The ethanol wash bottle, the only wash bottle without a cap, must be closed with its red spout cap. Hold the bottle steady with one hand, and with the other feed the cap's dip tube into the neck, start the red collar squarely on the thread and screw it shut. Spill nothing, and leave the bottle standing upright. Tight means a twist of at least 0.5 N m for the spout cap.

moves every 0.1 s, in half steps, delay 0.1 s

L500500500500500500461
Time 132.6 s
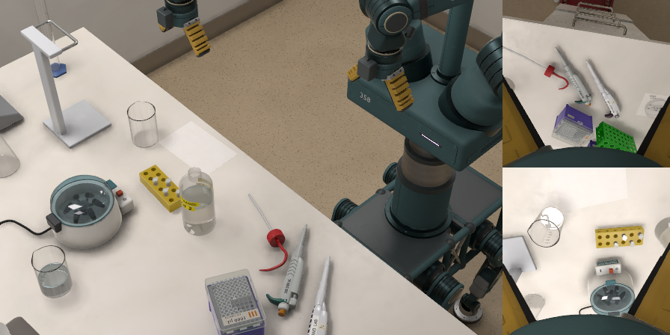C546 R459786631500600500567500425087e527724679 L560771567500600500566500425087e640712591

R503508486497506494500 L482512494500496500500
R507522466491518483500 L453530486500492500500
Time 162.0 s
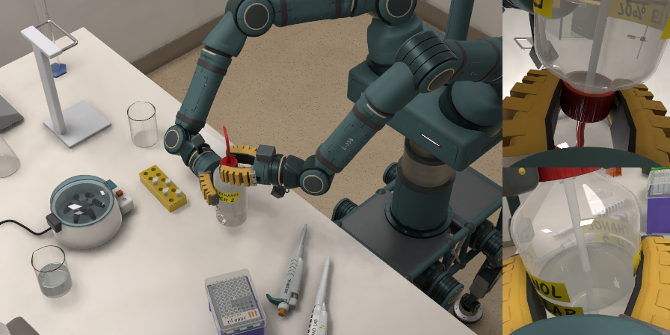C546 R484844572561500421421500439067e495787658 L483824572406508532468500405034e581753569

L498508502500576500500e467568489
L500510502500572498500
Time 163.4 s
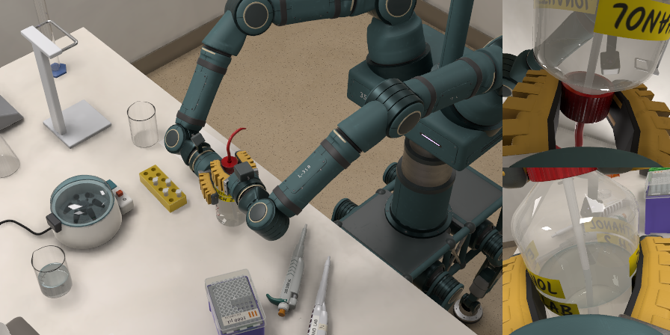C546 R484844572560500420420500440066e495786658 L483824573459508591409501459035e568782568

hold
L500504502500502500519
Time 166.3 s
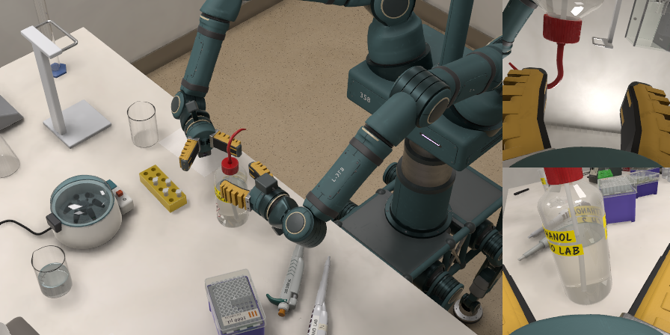C546 R473840591534500406406500466087e492775678 L490816554435508576424500435055e579768561

hold
hold
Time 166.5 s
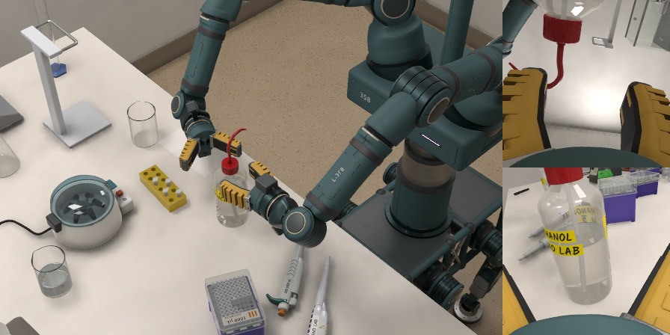C546 R473840591534500406406500466087e493775678 L490816554435508576424500435055e579768561

done
